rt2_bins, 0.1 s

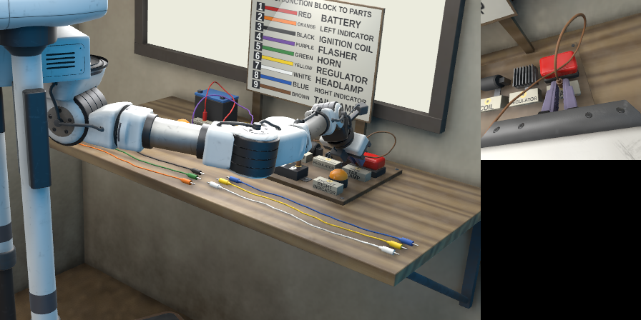R 969 -7 61, 70 26 -67, 35 -94 0, 10. Base. Camera -218 -1372 727, 49 80 -36, 86 -51 5

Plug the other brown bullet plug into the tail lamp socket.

0 129 128 126 128 128 128 255 128 128 128
